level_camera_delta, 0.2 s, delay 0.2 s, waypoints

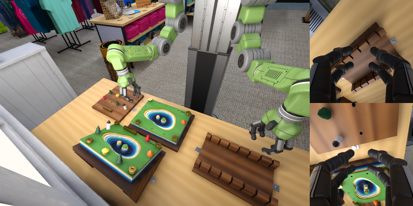R -181 534 588, 13 98 -13, 71 0 70, 26, tips 19 -21 147, 18 21 147, -18 21 147, -18 -21 147. L 347 491 250, -1 100 0, 26 1 -97, 34, tips 18 25 147, 18 -25 147, -18 -24 146, -18 24 146. Base. Camera 622, -7 71 70, 100 10 0

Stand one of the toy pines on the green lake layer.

R384501578501495500500t500500500i500500500m500500500r500500500 L499500500500501500499t500500500i500501500m500500500r500500500 B500500500
